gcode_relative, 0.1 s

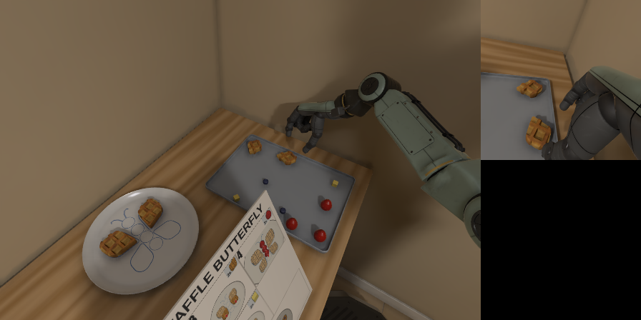R 590 -59 83, 1 29 -96, 100 -2 0, 41, tips 19 15 149, 20 97 150, 8 52 89, -13 49 80. Base. Camera 217 390 593, 57 -36 -74, -52 -85 2

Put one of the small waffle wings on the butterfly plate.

G91 G1 X0.2 Y-3.1 Z-4.4
